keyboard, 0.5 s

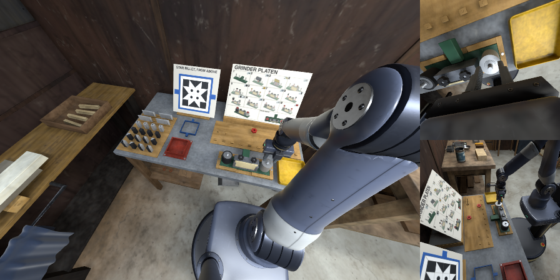R 286 596 319, 0 100 0, 97 0 -23, 37. Base. Camera 703, 0 81 59, 100 0 0

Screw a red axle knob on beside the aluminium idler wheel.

> d43 w66 e5 z5
